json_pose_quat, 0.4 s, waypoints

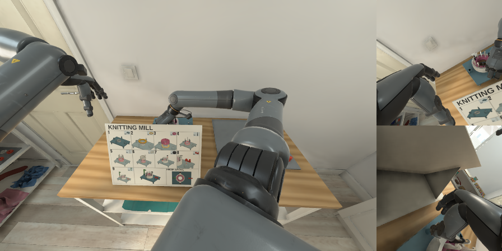R 465 -423 921, 12 -8 -99, 50 87 -1, 39, tips 18 20 123, 26 76 124, 6 76 124, -13 40 67. L 604 -231 1166, 0 1 -100, -65 76 0, 96, tips 17 13 122, 29 -106 123, 6 -107 125, -18 -107 121. Base. Head -58 42. Camera 94 -69 1422, 39 -63 -67, -85 -53 0
{"right": {"position": [0.465, -0.423, 0.921], "rotation": [0.068, 0.257, 0.964, -0.021], "gripper": 0.039, "thumb": [0.018, 0.020, 0.123], "index": [0.026, 0.076, 0.124], "middle": [0.006, 0.076, 0.124], "ring": [-0.013, 0.040, 0.067]}, "left": {"position": [0.604, -0.231, 1.166], "rotation": [0.003, -0.345, 0.939, 0.002], "gripper": 0.096, "thumb": [0.017, 0.013, 0.122], "index": [0.029, -0.106, 0.123], "middle": [0.006, -0.107, 0.125], "ring": [-0.018, -0.107, 0.121]}, "base": [0.000, 0.000, 0.000], "head": [-1.013, 0.735]}

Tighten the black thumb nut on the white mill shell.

{"right": {"position": [0.490, -0.448, 0.919], "rotation": [0.067, 0.258, 0.964, -0.019], "gripper": 0.042, "thumb": [0.017, 0.017, 0.123]}, "left": {"position": [0.603, -0.233, 1.164]}, "base": [0.000, 0.000, -0.001], "head": [-1.002, 0.731]}
